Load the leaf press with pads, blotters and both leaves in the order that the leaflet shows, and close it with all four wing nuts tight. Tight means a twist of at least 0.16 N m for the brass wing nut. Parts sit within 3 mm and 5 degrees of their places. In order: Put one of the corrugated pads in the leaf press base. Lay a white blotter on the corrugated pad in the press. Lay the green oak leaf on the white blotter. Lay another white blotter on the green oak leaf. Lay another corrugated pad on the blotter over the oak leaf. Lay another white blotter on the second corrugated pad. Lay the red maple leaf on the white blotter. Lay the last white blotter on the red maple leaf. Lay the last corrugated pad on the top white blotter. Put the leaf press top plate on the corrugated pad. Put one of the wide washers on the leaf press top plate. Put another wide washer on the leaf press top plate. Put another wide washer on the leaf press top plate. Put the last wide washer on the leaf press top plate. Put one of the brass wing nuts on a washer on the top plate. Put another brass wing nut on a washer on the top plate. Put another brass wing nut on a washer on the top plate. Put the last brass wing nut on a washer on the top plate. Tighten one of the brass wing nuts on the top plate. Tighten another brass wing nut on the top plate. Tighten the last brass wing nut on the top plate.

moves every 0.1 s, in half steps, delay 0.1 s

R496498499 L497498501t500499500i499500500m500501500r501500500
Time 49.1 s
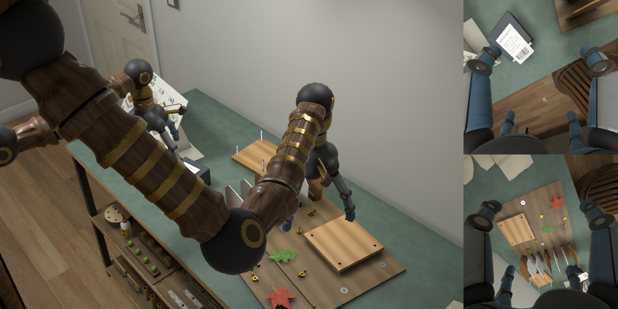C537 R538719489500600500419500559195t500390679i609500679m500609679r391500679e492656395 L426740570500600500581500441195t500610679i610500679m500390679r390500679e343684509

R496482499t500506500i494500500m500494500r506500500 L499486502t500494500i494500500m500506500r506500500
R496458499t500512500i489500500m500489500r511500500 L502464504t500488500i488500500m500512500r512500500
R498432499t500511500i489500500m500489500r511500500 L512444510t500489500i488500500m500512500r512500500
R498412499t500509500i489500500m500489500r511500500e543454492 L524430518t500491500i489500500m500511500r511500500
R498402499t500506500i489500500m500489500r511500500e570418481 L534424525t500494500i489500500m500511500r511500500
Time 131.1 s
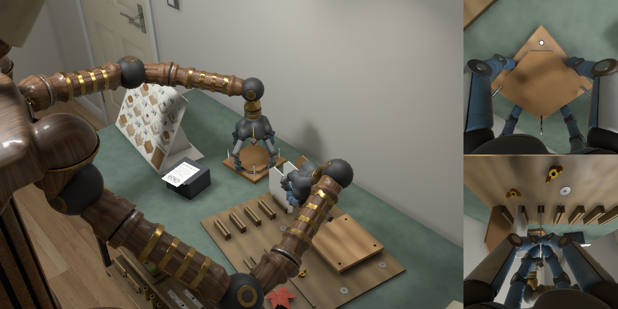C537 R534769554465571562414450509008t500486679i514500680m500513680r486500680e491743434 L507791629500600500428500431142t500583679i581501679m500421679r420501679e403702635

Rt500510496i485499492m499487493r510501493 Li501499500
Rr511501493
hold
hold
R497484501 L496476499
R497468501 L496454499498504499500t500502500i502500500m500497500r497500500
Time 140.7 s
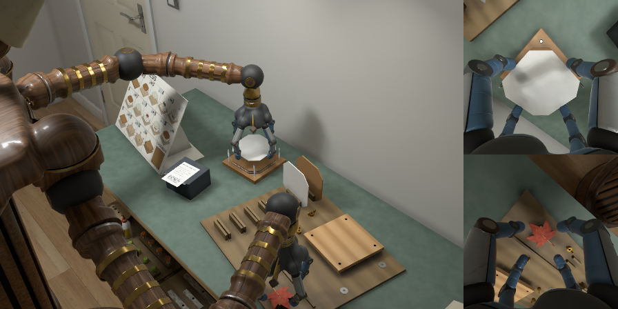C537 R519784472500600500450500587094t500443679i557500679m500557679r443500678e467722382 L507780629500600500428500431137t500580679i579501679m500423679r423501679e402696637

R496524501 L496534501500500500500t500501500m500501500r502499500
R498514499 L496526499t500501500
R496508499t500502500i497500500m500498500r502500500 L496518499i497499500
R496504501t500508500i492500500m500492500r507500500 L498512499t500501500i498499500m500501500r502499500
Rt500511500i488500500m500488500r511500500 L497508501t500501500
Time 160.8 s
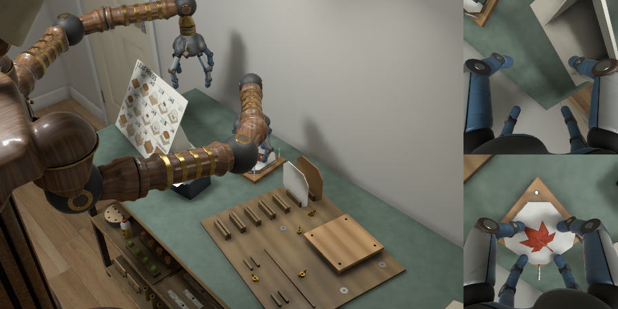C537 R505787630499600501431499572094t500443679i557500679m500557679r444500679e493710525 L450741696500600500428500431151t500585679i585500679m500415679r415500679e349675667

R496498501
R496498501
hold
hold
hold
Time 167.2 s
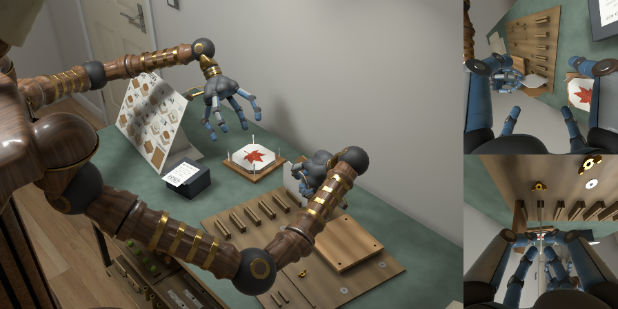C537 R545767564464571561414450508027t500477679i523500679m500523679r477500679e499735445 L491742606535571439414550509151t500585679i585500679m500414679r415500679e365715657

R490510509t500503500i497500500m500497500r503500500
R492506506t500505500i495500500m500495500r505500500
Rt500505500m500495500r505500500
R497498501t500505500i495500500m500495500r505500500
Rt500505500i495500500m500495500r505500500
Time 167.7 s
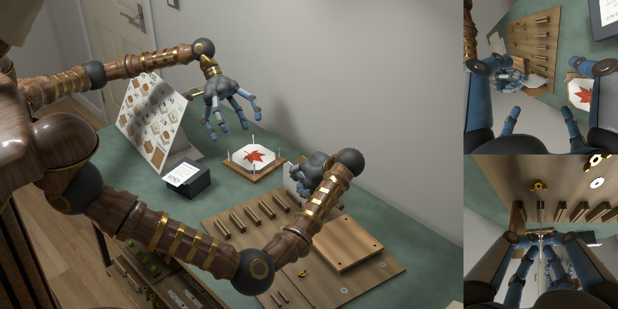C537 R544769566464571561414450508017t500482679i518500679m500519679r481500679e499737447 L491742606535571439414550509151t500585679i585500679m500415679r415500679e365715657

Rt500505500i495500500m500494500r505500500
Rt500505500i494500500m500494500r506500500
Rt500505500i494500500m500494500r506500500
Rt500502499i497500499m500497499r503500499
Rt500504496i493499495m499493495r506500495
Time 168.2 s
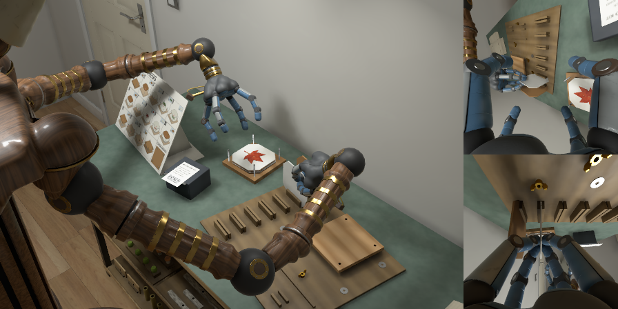C537 R544769566464571561414450508007t500487680i514501681m501513681r487500681e499737447 L491742606535571439414550509151t500585679i585500679m500414679r415500679e365715657

Rt500507495i489499492m499488492r511500493
Rt500509495i487499492m499487492r512501493
Ri488499493m500489493
Rt500508496
hold
hold
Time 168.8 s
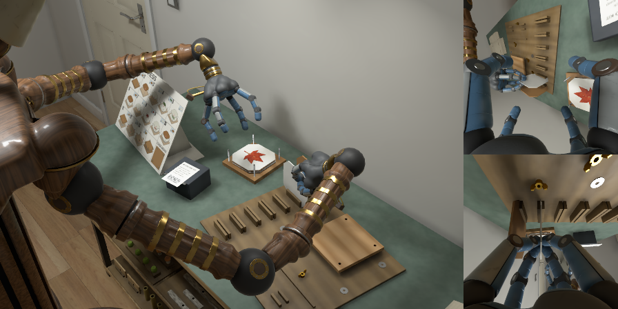C537 R544769566464571561414450508004t500488679i512501679m501512678r488500678e499737447 L491742606535571439414550509151t500585679i585500679m500414679r415500679e365715657

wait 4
R498494499
R498484499e509486503
R496470501
R496450499
R496436501499504504500
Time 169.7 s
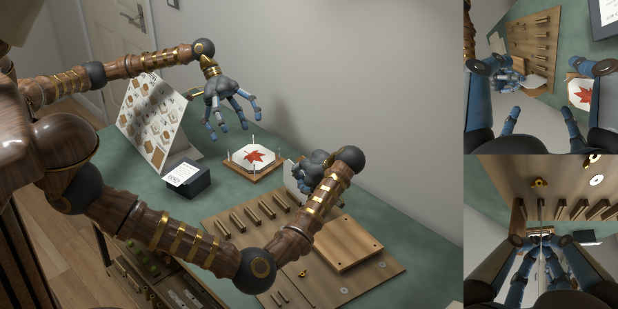C537 R544766566464571561414450508004t500488679i512501679m501512678r488500678e500735446 L491742606535571439414550509151t500585679i585500679m500414679r415500679e365715657

R477432511489520519500e514470503
R456434523479540535500e512474502
R443444529477550543500e508482501
R436456533476550545500
R431464535476550545500i489497494m499489494r510502494
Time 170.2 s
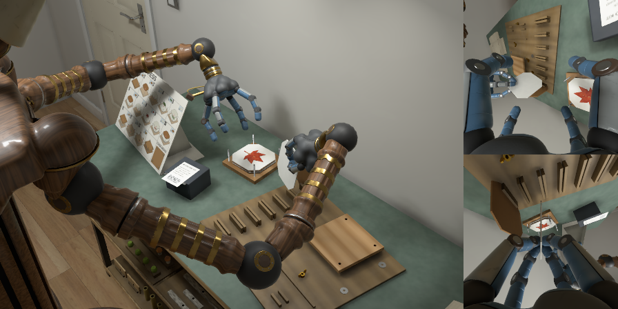C537 R536750570465571561432436536004t500488679i512501679m501512678r488500678e502729445 L491742606535571439414550509151t500585679i585500679m500414679r415500679e365715657

R427470538476550545500
R425476538476550545500e505494510
R425478538476550545500e507492511
R425480538476550545500e505496515
R423484539476550545500e505498521
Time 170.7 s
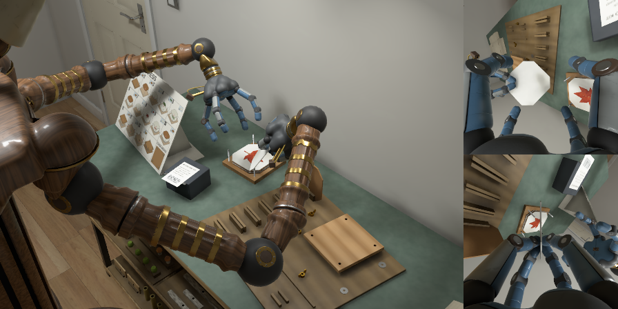C537 R517742580465571561488432572004t500488679i512500679m501512678r488500678e503727446 L491742606535571439414550509151t500585679i585500679m500414679r415500679e365715657

R432484536480546540500e505496521
R446486528485536531500e504496518
R465490515491522520500
R485494505497508509500
hold
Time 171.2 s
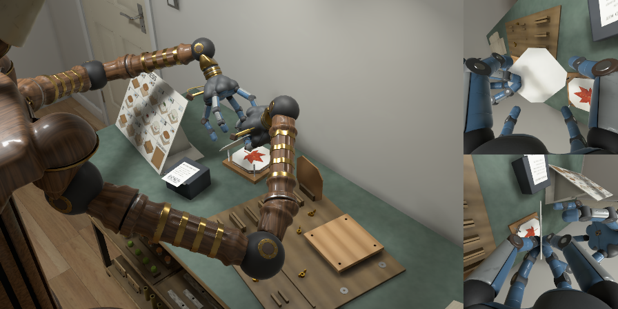C537 R502739588466571561536449579004t500488679i512500679m501512678r488500678e504726449 L491742606535571439414550509151t500585679i585500679m500415679r415500679e365715657

hold
hold
hold
L506510477499502497500
L515524458497502497500
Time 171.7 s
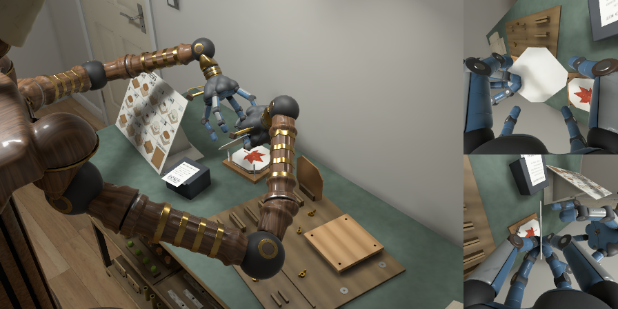C537 R501739588465571561536450578004t500488679i512500679m501512678r488500678e504726449 L491742606535571439414550509151t500585679i585500679m500414679r415500679e365715657

L516526461
L510520476
L505514487
Ri488497493m498489494 L501508492
L499502496
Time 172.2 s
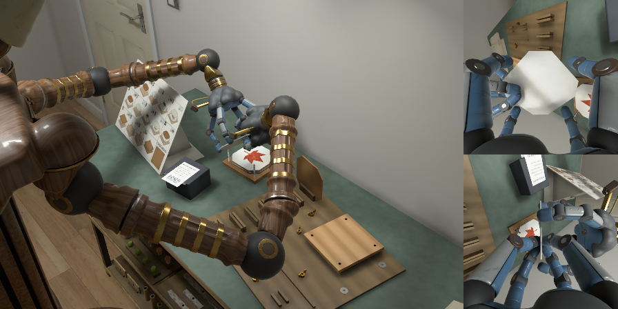C537 R502739588465571561536450578004t500488679i512500679m501512678r488500678e504726449 L495748598535570437414551509151t500585679i585500679m500414679r415500679e368720654

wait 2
Lt500495500i497500500m500503500r503500500
Lt500493500i491500500m500508500r509500500
Li489500500m500511500r511500500
Lt500494500i494500500m500505500r505500500
Lt500499500i499500500
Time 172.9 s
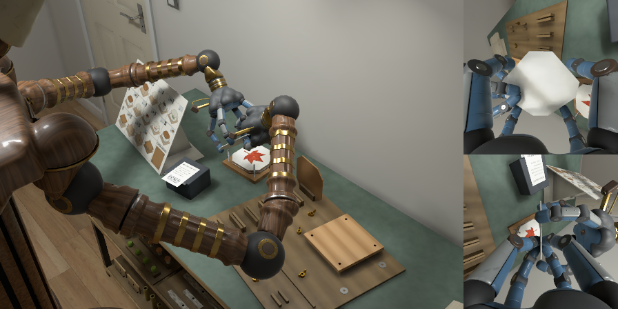C537 R501739588465571561536450578004t500488679i512500679m501512678r488500678e504726449 L495748598535570437414551509138t500579679i579500679m500421679r422500679e369720654

Lt500501500i494500500m500505500r506500500
Lt500501500i492500500m500507500r508500500
Lr507500500
hold
Lt500499500
Li493499500
Rt501508495i488496493r510503494
hold
Rt501506497i491497495m499492496r507502496
Rt500502499i497499498m500497499r503501499
Rt500499500i501500500m500501500r499500500
Rt500499500i501500500m500501500r499500500
Rt500498500i501500500m499502500r498500500 Li493500500r506499500
Rt500498500i502500500m499502500r498500500
Rt500494499i506499499m499506499r494500499
Rt500492500i508499500m499509500r492500500
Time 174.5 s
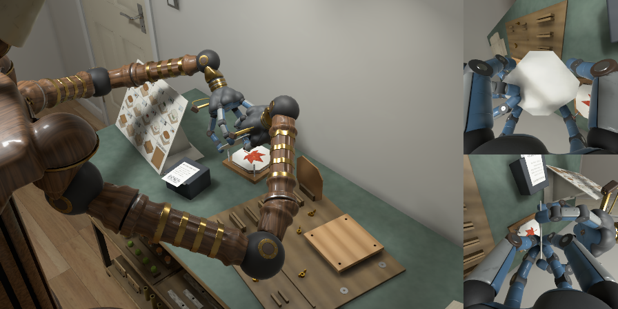C537 R501739588465571561536450578010t500485679i515501679m501515679r485500679e504726449 L495748598535570438414551509137t500580679i578501679m500423679r423501679e369720654

Rm500507500 Li493499500
hold
R496496499m500501500
R499492496
R504486489 L496500501
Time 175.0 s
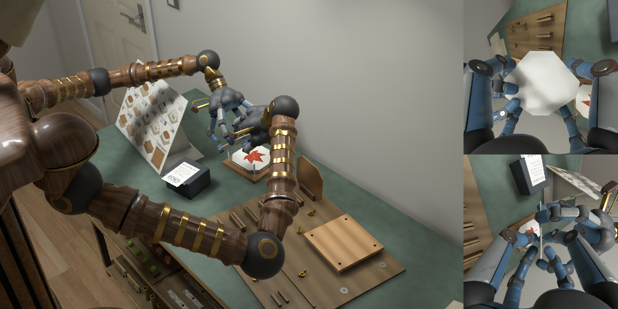C537 R501739588465571561536450578025t500478679i523500679m500522679r478500679e504726449 L495748598535570438414551509137t500580679i578501679m500423679r423501679e369720654

R511470474 L494506506
R522460461501498498500 L492512512499498502500
R544470454508482484500e503484480 L491524525505488517500e504480506
R565490453518464468500e500492483 L496534535512476532500
R582510454521456463500e497502490 L504536542517468538500
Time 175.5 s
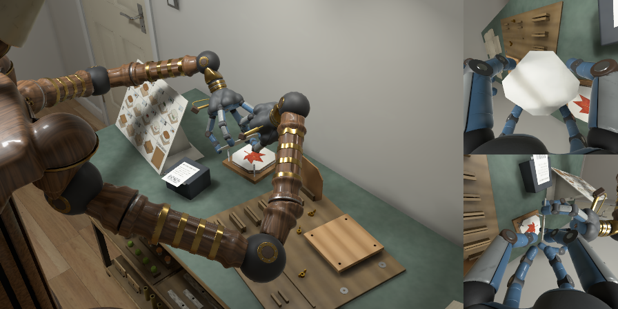C537 R510732579465571561524444579025t500478679i523500679m500522679r478500679e505723444 L494753602533574441410543504137t500580679i578501679m500423679r422501679e368719655

R584522459522454461500e496508499 L509536541517466538500
R581530467520456460500e497510508 L515534543519464536500
R580536471520456460500e500506513 L517532542520464534500
R579540473521456459500e503502516 L519530543521462531500
R578544476521456459500 L522530540522460529500
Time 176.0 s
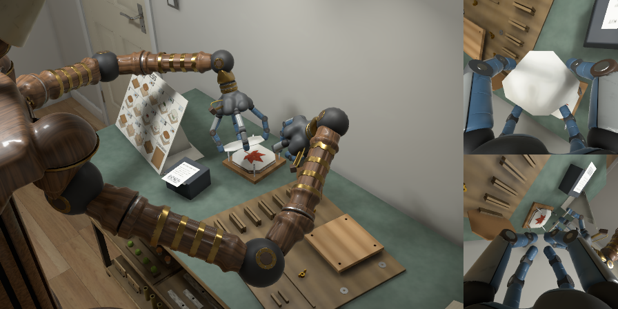C537 R533740569464570562469429563025t500478679i523500679m500522679r478500679e504725443 L498764614520591463404511476137t500580679i578501679m500423679r422501679e378705654

R575548480521456459500 L527530539524460528500
R574552483521456459500 L527534537526460524500
R572556487521458459500 L526538535526460522500
R566560493520458460500 L523538531527460520500
R549552500516466467500e508494539 L515532522523468514500
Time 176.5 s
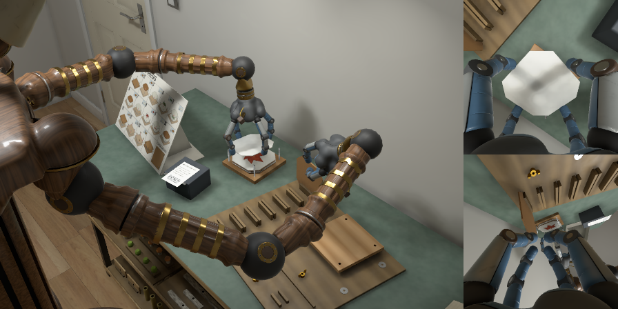C537 R555754564464570562425439525025t500478679i523500679m500522679r478500679e504726449 L505774626505599489419498442137t500580679i578501679m500423679r423501679e395697644

R528540505510476476500e506494532 L508524513518476508500
R511520506505488485500e503498522 L500512506511488504500
Re500498511
R496498501 Lr506500500
R496498501
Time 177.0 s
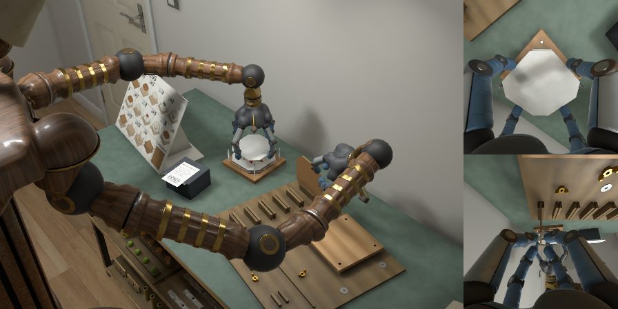C537 R561761564465571561414450508025t500478679i523500679m500522679r478500679e505726455 L507779629500600500428500430137t500580679i578501679m500423679r423501679e403696637

hold
Lm500504500
Lr506499500
hold
R495498502 L496500501
R492510512 L496514501
R486520523 L496528501e508514488
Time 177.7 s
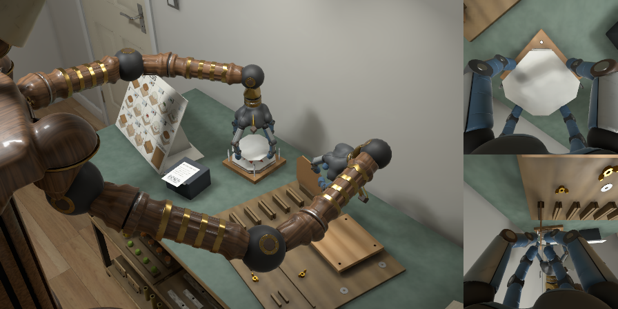C537 R560762565465571561414450509025t500478679i523500679m500522679r478500679e505726455 L507779629500600500428500431137t500580679i578501679m500423679r423501679e403696637

R483526526 L498534499e512516485
R483524524 L498532499e512520485
R488518517 L496526499e507522487
R490510511t500503500i497500500m500498500r503500500 L496518501e506514489
Rt500505500i494500500m500495500r505500500 L496512501
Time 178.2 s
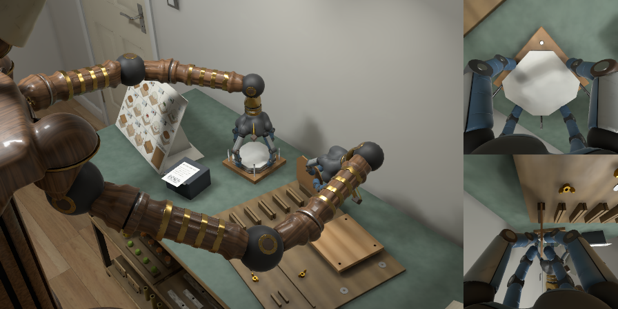C537 R557768571465571561414450508025t500478679i523500679m500522679r478500679e504729458 L507788629500600500428500431137t500580679i578501679m500423679r423501679e403700636

R495500502t500505500 L496508499i495499500m500503500r505499500
Rt500505500i494500499m500495500r505500500 Lt500499500i498500500m500501500r502500500
Rt500505500i494500499m500495500r505500500 L498500499t500501500i501500500m500499500r499500500
Rt500505500i494500500m500495500r505500500 Lt500502500i502500500m500499500r499500500
Rt500501500i499500500m500495500r506500500 Lt500503500i502500500m500498500r498500500
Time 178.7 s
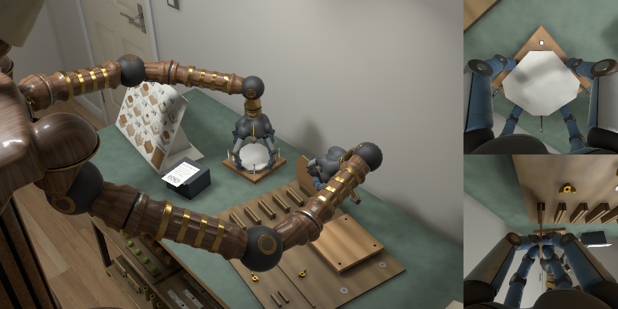C537 R557769571465571561414450509011t500485679i515500679m500516679r484500679e504730458 L507789629500600500428500431138t500581679i579501679m500422679r421501679e403701635

Rt500502499i498500499m500498499r502500499 Li502500500m500498500r498500500
Rt500505497i493499496m500494496r506501496 Lt500501500m500498500
Rt500508496i488499494m499490494r509501494
Rt500509495i486499492m499488493r512501493 Lt500499500m500497500r498500500
Rm499489494 Li501499500m500498500r499499500
Ri488499493r511501494 Lr499499500
hold
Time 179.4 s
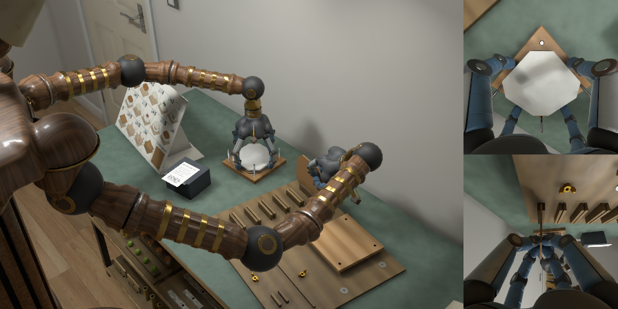C537 R557769571465571561414450509006t500487679i513501679m501513678r487499678e504730458 L507790629500600500428500431143t500582679i581500679m500419679r419500679e403701635

Ri488498493
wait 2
R496484499 L496478499
R496466499 L496454499499502497500t500502500i503500500m500497500r497500500
R496448499 L489432494486520491500t500504500i504500500m500495500r496500500
R491436501499504504500e514470503 L481422487474540483500r496500500e455488544
R469430510492520518500 L474424484472546477500e447496549
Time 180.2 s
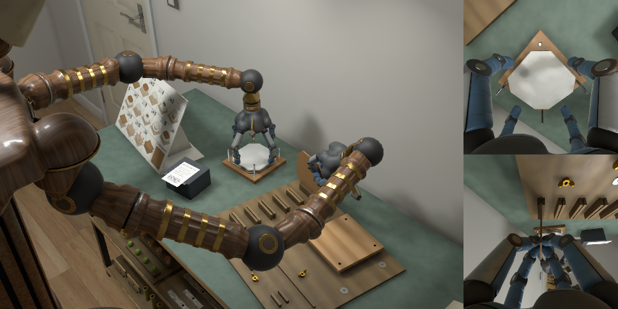C537 R557763571465571561414450509006t500487679i513501679m501513678r487499678e505728457 L506781628503600496424499435147t500584679i584500679m500416679r417500679e400698639

R445434517482536532500 L473430480474544476500e445508542
R429446522478544539500 L473434476475542474500e447516537
R422458524477548541500 L472434471474542472500
R415466525477548543500 L468436470474542470500
R410472526479546543500 L467438467478542467500
